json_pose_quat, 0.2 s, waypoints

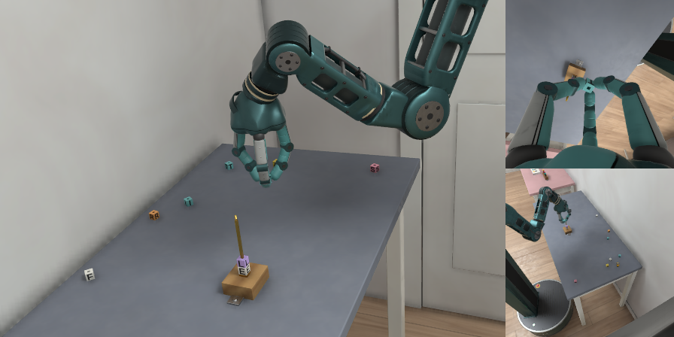R 327 304 189, 0 -1 -100, -98 -18 0, 16, tips 0 -17 152, 14 8 152, -14 8 152. Camera -310 957 644, 64 -63 -43, -73 -67 -12
{"arm": {"position": [0.327, 0.304, 0.189], "rotation": [0.002, 0.767, -0.642, 0.002], "gripper": 0.016, "thumb": [0.000, -0.017, 0.152], "index": [0.014, 0.008, 0.152], "middle": [-0.014, 0.008, 0.152]}}

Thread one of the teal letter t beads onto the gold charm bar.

{"arm": {"position": [0.326, 0.358, 0.194], "rotation": [0.001, 0.795, -0.606, 0.003], "gripper": 0.001, "thumb": [0.000, -0.013, 0.151], "index": [0.008, 0.004, 0.149], "middle": [-0.008, 0.004, 0.149]}}
